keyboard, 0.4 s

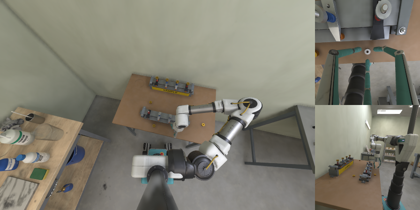R 151 998 207, 0 100 0, 69 0 -72, 45, tips 0 -29 200, 25 14 199, -25 15 199. Base. Camera 1024, 0 91 41, 100 0 0

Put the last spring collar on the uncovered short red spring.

> a1 f15 x12 thumb 0 7 0 index -5 -3 0 middle 4 -3 0
